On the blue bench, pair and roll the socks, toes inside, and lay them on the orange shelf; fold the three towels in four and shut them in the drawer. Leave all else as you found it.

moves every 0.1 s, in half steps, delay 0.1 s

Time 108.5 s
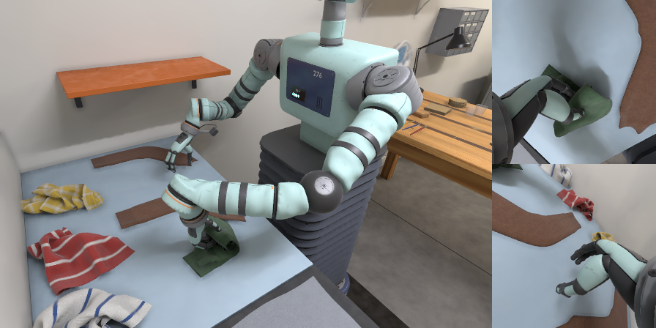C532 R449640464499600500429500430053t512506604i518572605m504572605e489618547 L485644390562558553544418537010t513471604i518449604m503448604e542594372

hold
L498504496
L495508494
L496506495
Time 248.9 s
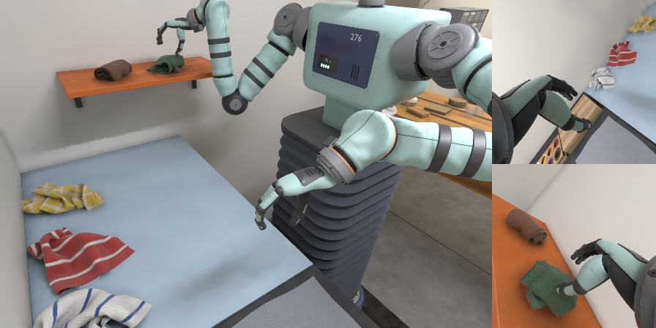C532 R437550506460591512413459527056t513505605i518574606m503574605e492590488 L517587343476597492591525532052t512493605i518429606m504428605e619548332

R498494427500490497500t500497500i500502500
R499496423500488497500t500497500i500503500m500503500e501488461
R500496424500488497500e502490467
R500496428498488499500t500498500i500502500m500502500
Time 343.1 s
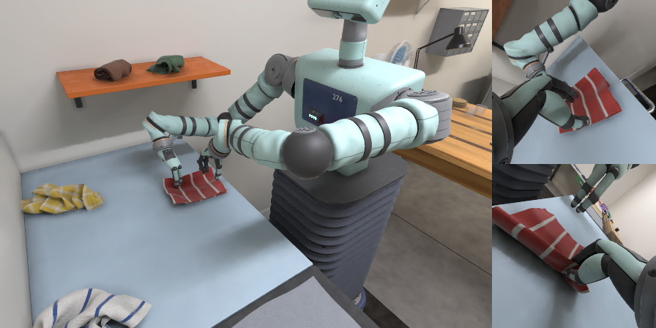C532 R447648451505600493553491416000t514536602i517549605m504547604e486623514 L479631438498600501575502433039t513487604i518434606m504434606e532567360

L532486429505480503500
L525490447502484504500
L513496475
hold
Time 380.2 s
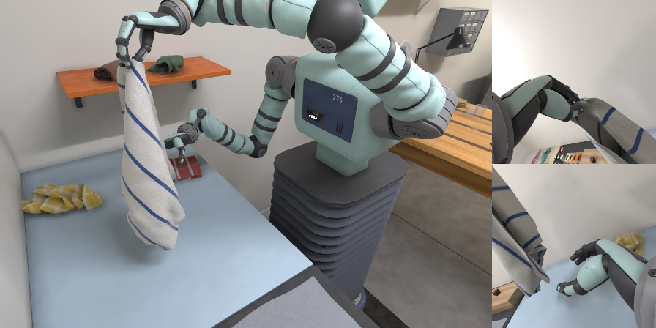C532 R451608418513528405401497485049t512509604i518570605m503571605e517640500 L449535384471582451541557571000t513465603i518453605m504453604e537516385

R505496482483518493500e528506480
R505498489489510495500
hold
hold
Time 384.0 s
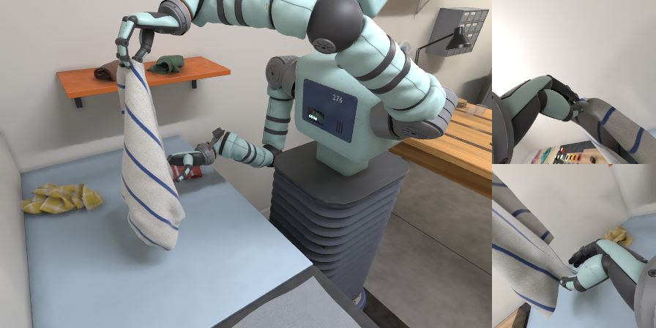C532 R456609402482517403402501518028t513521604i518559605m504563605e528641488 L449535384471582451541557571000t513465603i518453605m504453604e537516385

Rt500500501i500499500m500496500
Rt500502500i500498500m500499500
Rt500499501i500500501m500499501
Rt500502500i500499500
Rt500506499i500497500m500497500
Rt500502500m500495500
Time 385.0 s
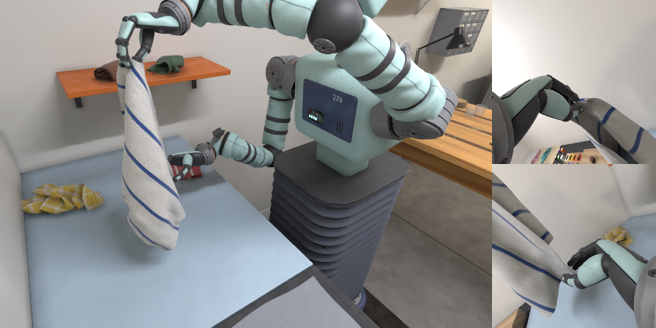C532 R456609402482517403402501518014t513528604i518553605m504556605e528641488 L449535384471582451541557571000t513465603i518453605m504453604e537516385

Rt500504499i500497499m500497499
Rt500498500i500501500m499500500
Rt500502500i500498500m500499500
Rt499498501i500501501
Rt500501500
Rt500507498i500497499m500497499
Rt500502500i500498500m500498500
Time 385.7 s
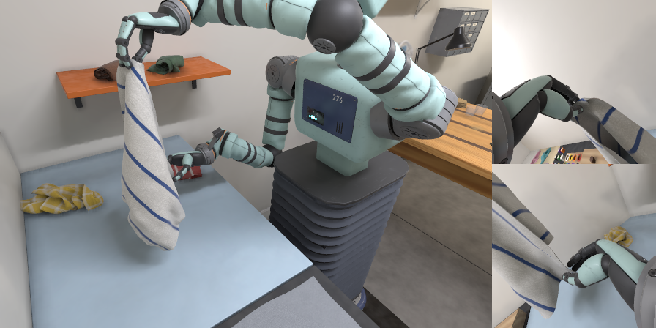C532 R456609402482517403402501518010t513529604i518551605m504553605e528641488 L449535384471582451541557571000t513465603i518453605m504453604e537516385

Rt500499500i500499500m499500500
Rt500502500i500498500m500499500
Rt500498500i500500501
Rt500502500i500498500m500499500
Rt501506498i500495498m500498499
Rt501510497i500493497m500497499
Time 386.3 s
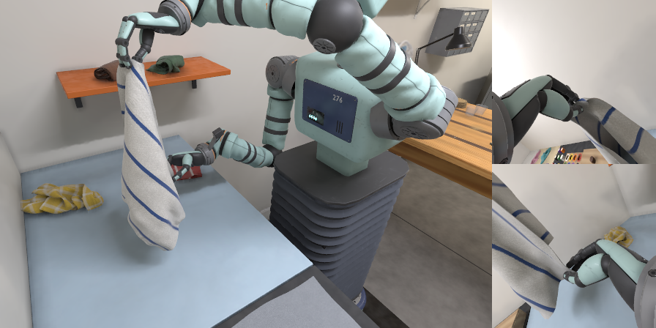C532 R456609402482517403402501518007t513531604i518549605m504551605e528641488 L449535384471582451541557571000t513465603i518453605m504453604e537516385

Rm500497499
hold
Rt500506498
Rm500499500
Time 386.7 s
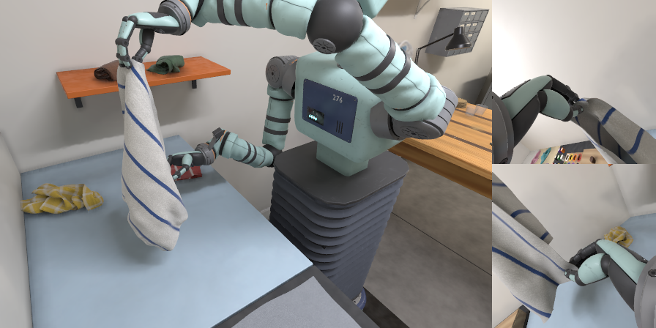C532 R456609402482517403402501518000t514535603i518546604m504548604e528641488 L449535384471582451541557571000t513465603i518453605m504453604e537516385

Ri499495499
hold
Rt500506498
Rm500499500
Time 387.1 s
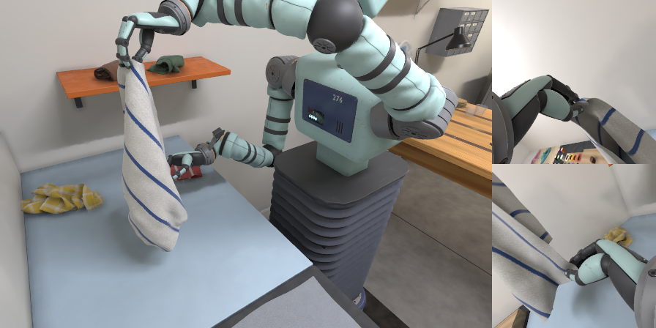C532 R456609402482517403402501518000t513535603i517546605m504547604e528641488 L449535384471582451541557571000t513465603i518453605m504453604e537516385

Rt501507498i500494498
hold
Rm500499500
hold
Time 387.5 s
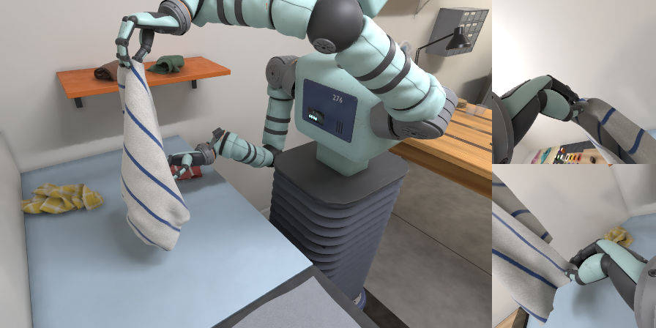C532 R456609402482517403402501518000t513536603i518547605m504546604e528641488 L449535384471582451541557571000t513465603i518453605m504453604e537516385

Rm500499500
Rt501507497i500493497
hold
hold
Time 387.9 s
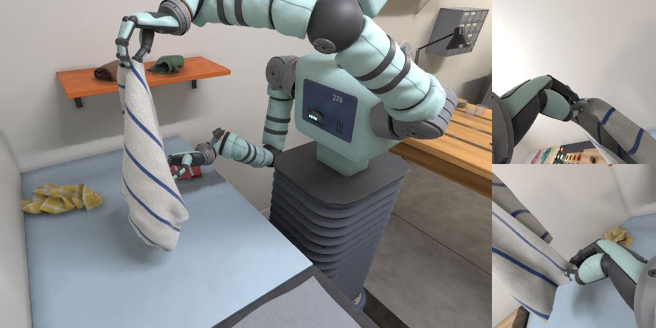C532 R456609402482517403402501518000t514536603i518546605m504546604e528641488 L449535384471582451541557571000t513465603i518453605m504453604e537516385

Rm500499500
R502500501502500501500 L504502501
R499496502512498504500e472498505 L512508494
R498492503527496504500e444494510 L520514485
R498490503533496505500e433490510 L522516481500502500500
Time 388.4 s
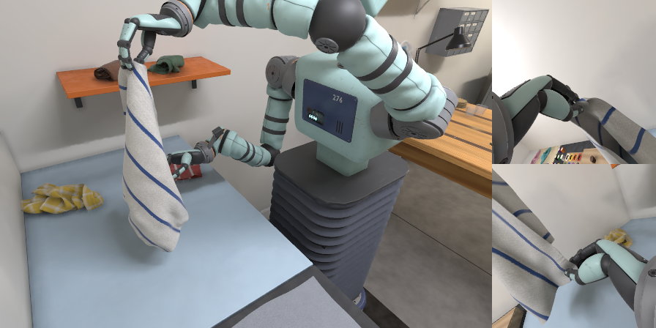C532 R455609403483527405401497517000t514536603i518546605m504545604e522641489 L451536382470582451541557571000t513465603i518453605m504453604e539515382

R496488502533496505500e431486506 L522516481
R495490504532496503500e431482501 L524516483
R497490505532496503500e433478498 L525516481500502500500
R498488503533496505500e437476493 L524518480
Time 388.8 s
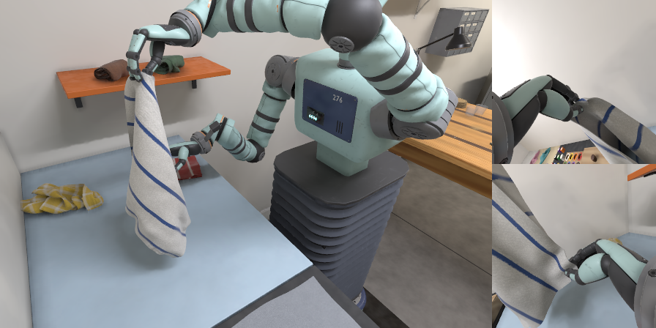C532 R454607404485549414401490512000t514536603i518546605m504545604e507637490 L456540378469582451542557570000t513465603i518453605m504453604e543514375

R496488502533496505500e440474488 L522518481
R496490502534496504500e453474477 L522516481
R496490502534496504500 L524516483500502500500
R496490502534496504500 L524516483
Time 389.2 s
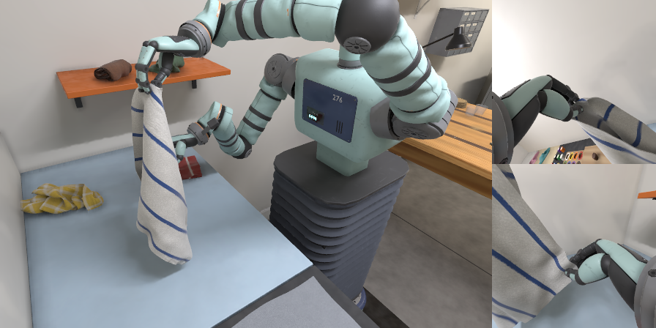C532 R453605405485569429401484506000t514536603i518547605m504545604e497632486 L460543374469582452543558570000t513465603i518453605m504453604e546513369

R496490502532496503500 L524518480
R496490502531496504500e471476468 L522518481501500498500
R496492502533496505500e461470476 L522516481501502498500e518494481
R496492502534496504500e470472470 L523516484
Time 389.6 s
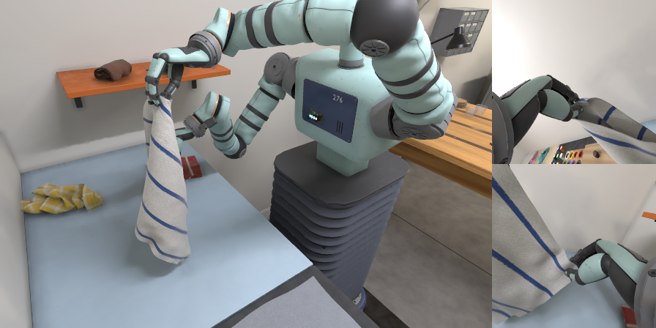C532 R451603406485584448402481498000t514536602i519547605m504545604e491627479 L465547369469582452544557569000t513465603i518453605m504453604e550512364

R496490502532496503500e475472469 L524516483
R499490502531496504500e476470471 L524516480500500500500
R497492501531496504500e484476470 L521516483500502500500
R499496502520496502500 L514512490
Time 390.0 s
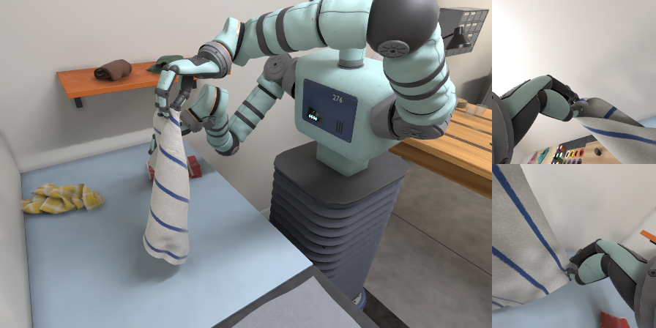C532 R450601407483594469403479490000t514536602i519547605m504545604e487621472 L470551365468582453545557569000t513465603i518453605m504453604e554512360

L507504497
hold
hold
hold
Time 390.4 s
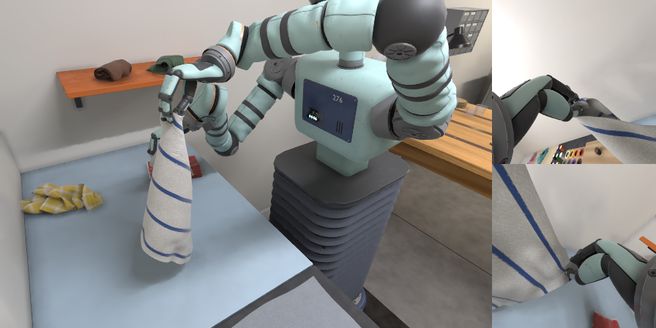C532 R450601407484595472403480489000t514537602i519547605m504545604e487621471 L470551365468582453545557569000t513465603i518453605m504453604e554512359

hold
hold
hold
R500488507499490504500 L511516498
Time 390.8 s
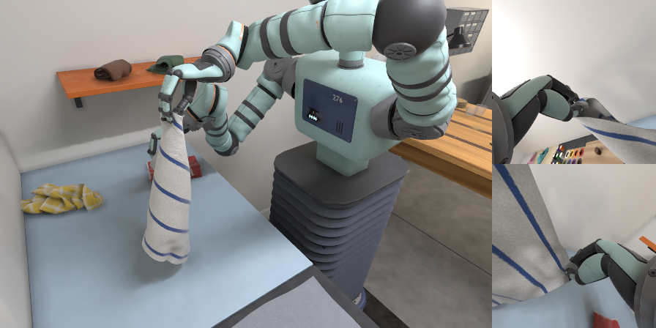C532 R450601407484595472403480489000t514537602i519547605m504545604e487621471 L470551365468582453545557569000t513465603i518453605m504453604e554512359

R499474512499478509500 L522530496501502498500
R501470513499474509500 L525534495
R500472514499474509500 L523534494501502498500
R498472513499474509500 L523534494501504498500
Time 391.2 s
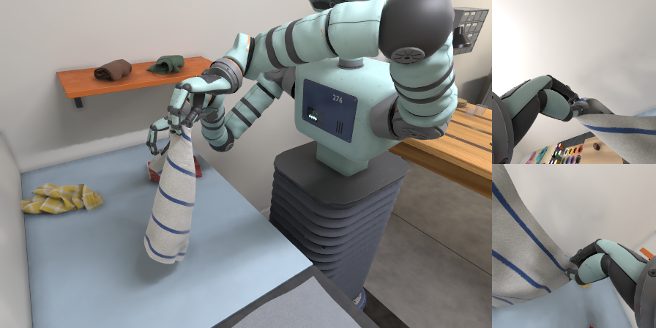C532 R450595409483593468408473471000t514537602i519547605m504545604e481618478 L475558363468583454547556568000t513465603i518453605m504453604e556513356

R498470513499472509500e470480537 L523534494
R501470513499472509500 L523534494503502499500
R500472514499474509500 L523534494
R500472514499474509500 L523534494501502498500
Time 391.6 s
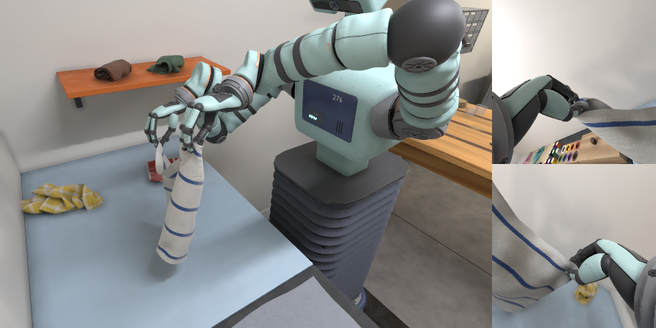C532 R449588412483592464418467453000t513537602i519547605m504545604e476614485 L479566362467584456548555568000t513465603i518453605m504453604e558515352

R498472513497474508500 L523534494501502498500
R498472513497474508500 L525534495502502497500
R500472514499474509500 L525534495
R500470514498474511500 L523534494503502499500
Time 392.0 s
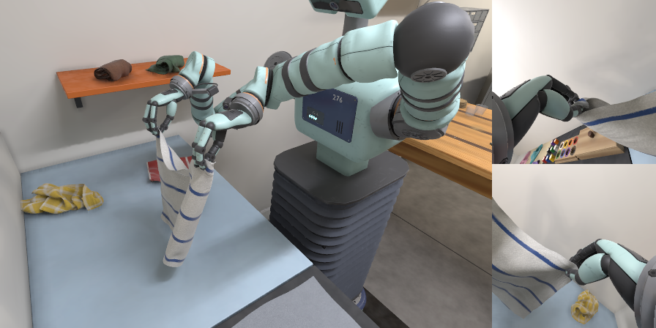C532 R448581415485590459432461438000t513537602i519547605m504545604e472611490 L484573361468584457550554568000t513465603i518453605m504453604e560517349

R499472512499476509500 L522532493503502499500
R500484507499484504500 L515520496
hold
hold
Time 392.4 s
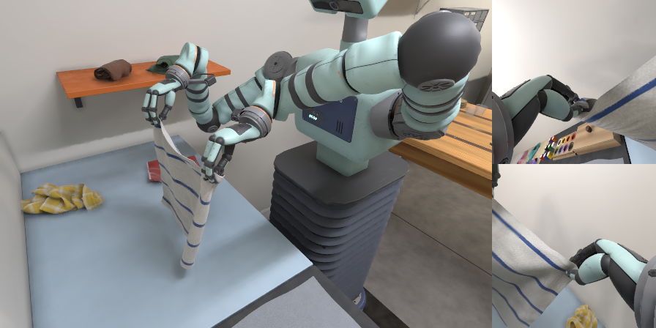C532 R448577416487589457441458431000t513537602i519547605m504545604e471609493 L487577360468585458551553568000t513465603i518453605m504453604e561519347

hold
hold
hold
hold
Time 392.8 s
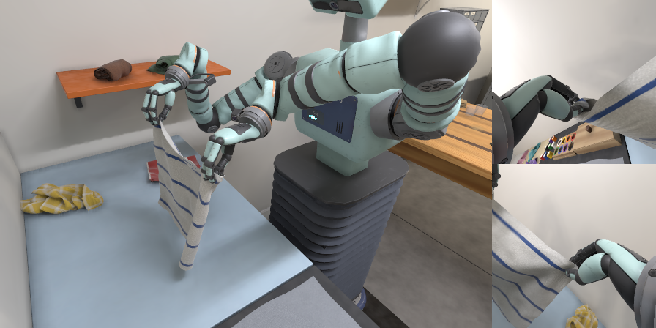C532 R448577416487589457441458431000t513537602i519547605m504545604e471610493 L487577360468585458551553568000t513465603i518453605m504453604e561519347

hold
hold
hold
hold
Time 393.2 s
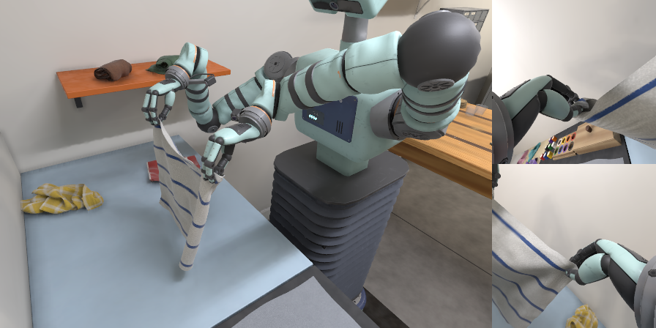C532 R448577416487589457441458431000t513537602i519547605m504545604e471610493 L487577360468585458551553568000t513465603i518453605m504453604e561519347

hold
hold
hold
hold
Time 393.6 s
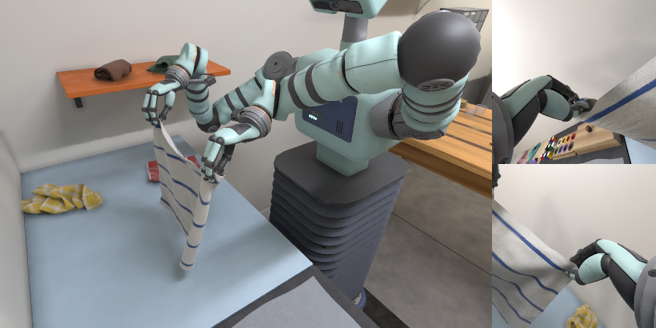C532 R448577416487589457441458431000t513537602i519547605m504545604e471610493 L487577360468585458551553568000t513465603i518453605m504453604e561519347

hold
hold
hold
hold
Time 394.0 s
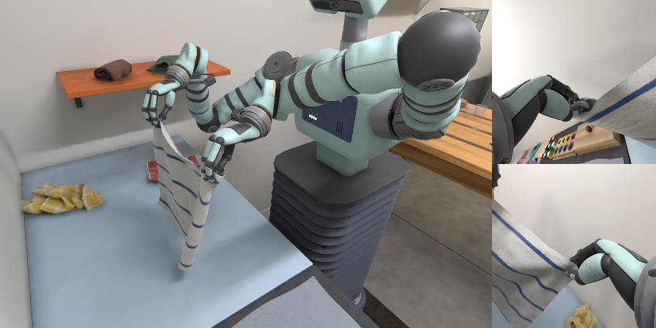C532 R448577416487589457441458431000t513537602i519547605m504545604e471610493 L487577360468585458551553568000t513465603i518453605m504453604e561519347

hold
hold
hold
hold
R505490486501504498500 L504518501507508505500
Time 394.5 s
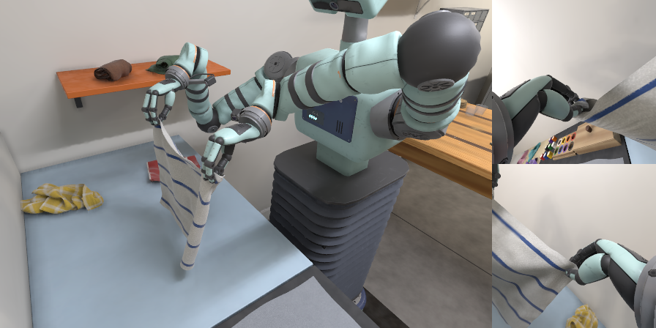C532 R448577416487589457441458431000t513537602i519547605m504545604e471610493 L487577360468585458551553568000t513465603i518453605m504453604e561519347

R506478473502510497500 L506534502513514509500
R509474465502510497500 L510538500515516510500
R510474468502510497500 L510538500516516509500
R509472470501510496500 L507540500518514510500
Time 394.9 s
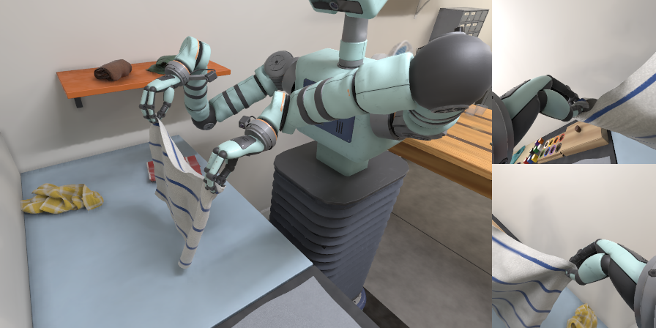C532 R449571409486591460434461436000t513537602i519547605m504545604e467602486 L488586360457587474556548568000t513465603i518453605m504453604e565526340

R508472471501510496500 L506540502518514510500
R506474470502510497500 L508540503516516509500
R507474468502510497500e493466457 L509538501515516510500
R509474470501510496500e498468457 L507538500515514510500
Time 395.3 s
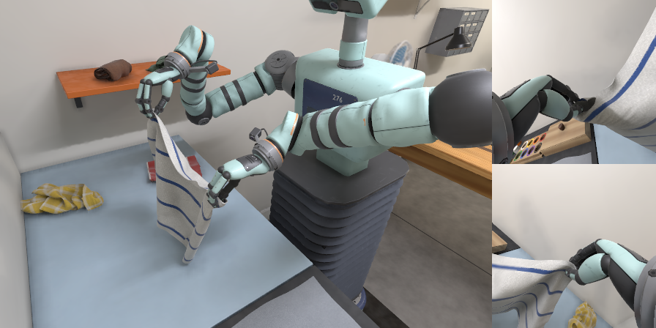C532 R450566403486592462429464440000t513537602i519547605m504545604e464594477 L489594361450586488560544567000t513465603i518453605m504453604e570535333

R508474471501510496500 L504538501518514510500
R505474475501510496500 L496534509522516508500e527544475
R503476478499510497500 L487530515524518507500e525544478
R500478478499510497500 L481526516527518506500e522542481
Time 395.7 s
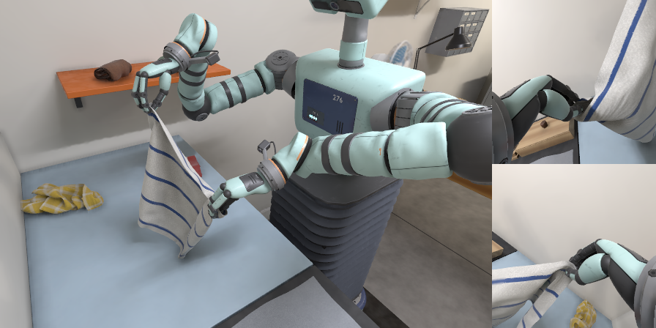C532 R451560396486592464423467445000t513537602i519547605m504545604e464587469 L487601363444583508565538566000t513465603i518453605m504453604e576544328

R499476480499512494500 L482526519527518506500e517544485
R501476481499512494500 L482526519527518506500e512542489
R502476480499510494500 L480528518527520506500e512546489
R502476480499510494500 L480526518527520506500e510554492
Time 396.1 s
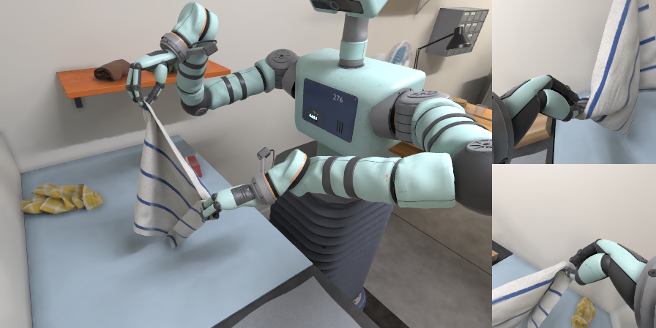C532 R451555391488593465417471452000t513537602i519547605m504545604e465580463 L483607368444576532573527562000t513465603i518453605m504453604e579554325

R501476481499510497500 L480526518528518505500e509558494
R501476481499510497500 L479526520529518508500e504558498
R502478482499510494500 L482524519526516508500e500552500
R501486491499506497500 L489516512515510503500e500532500
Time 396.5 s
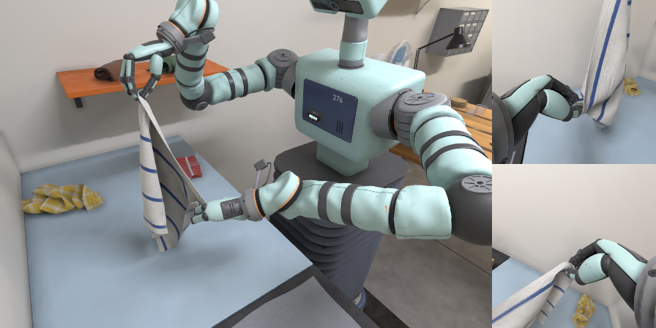C532 R451549387488593466413474459000t513537602i519547605m504545604e466573457 L478612372447565555580518557000t513465603i518453605m504453604e580566324

R501496498 Le500512500
hold
hold
hold
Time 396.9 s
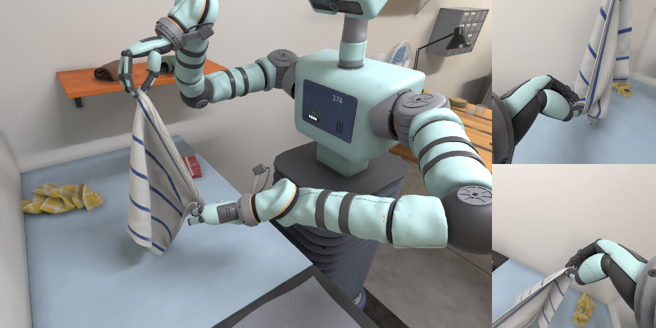C532 R451549386488593466412474460000t513537602i519547605m504545604e467572457 L478612373447563557581517556000t513465603i518453605m504453604e580568324

hold
hold
R501500506 L501502503
R501500506
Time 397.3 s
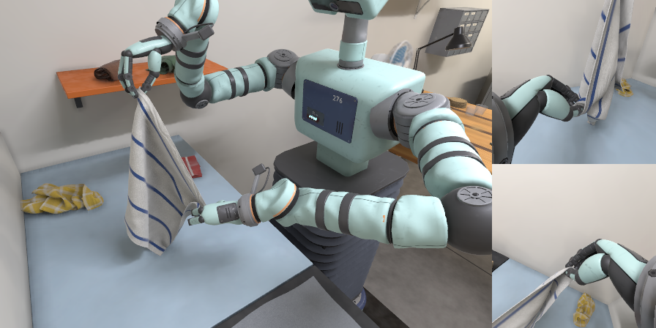C532 R450549386488593466412474460000t513537602i519547605m504545604e466572457 L478612373447563557581517556000t513465603i518453605m504453604e580568324

hold
hold
hold
hold
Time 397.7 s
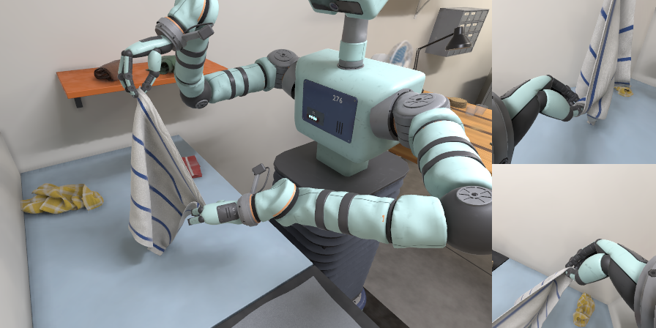C532 R450549386488593466412474460000t513537602i519547605m504545604e466572457 L478612373447563557581517556000t513465603i518453605m504453604e580568324

Lt500495498i500505498m500501500
Lt500501500i500501499m500499500
Lt499509501i500494500m500493501
Lt499510502i500493501m500493501
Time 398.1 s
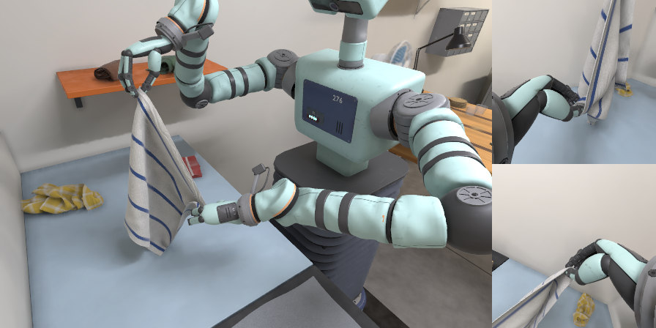C532 R450549386488593466412474460000t513537602i519547605m504545604e466572457 L478612373447563557581517556003t514467603i518452604m504452604e580568324

Lt499510501i500493501
Lt500505501i500497501
Lt500502500i500499500
Lt500501500i500499500m500499500
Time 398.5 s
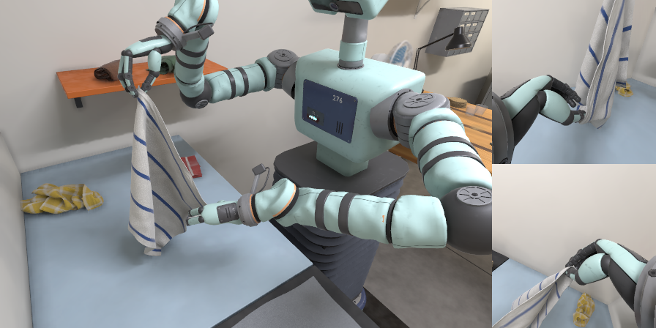C532 R450549386488593466412474460000t513537602i519547605m504545604e466572457 L478612373447563557581517556017t513476605i518446606m504446605e580568324

Lt500503500i500496500m500496500
hold
Lt500503500
hold
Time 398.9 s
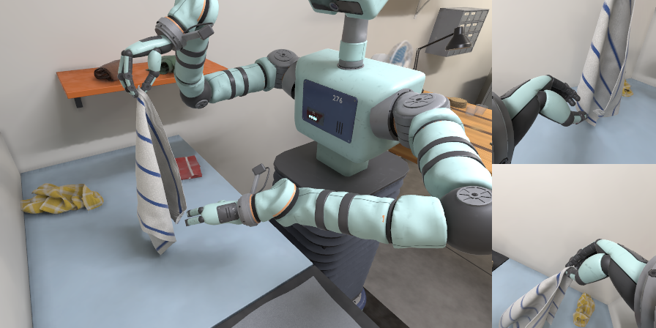C532 R450549386488593466412474460000t513537602i519547605m504545604e466572457 L478612373447563557581517556023t513479605i518442606m504443605e580568324

hold
Lt500501500m500499500
Lt500504500i500496500m500495500
hold
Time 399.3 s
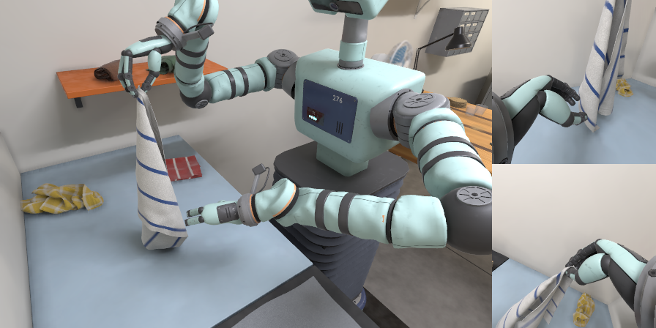C532 R450549386488593466412474460000t513537602i519547605m504545604e466572457 L478612373447563557581517556026t513480604i518441606m504441605e580568324

hold
Lt500502500m500499500
hold
hold
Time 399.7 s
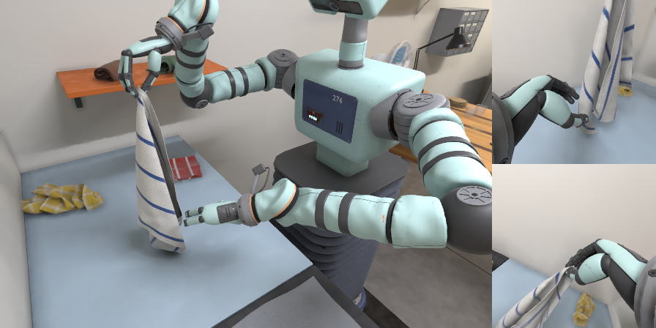C532 R450549386488593466412474460000t513537602i519547605m504545604e466572457 L478612373447563557581517556033t512483604i518438606m504438605e580568324

Lt500505500i500496500m500496500
hold
hold
hold
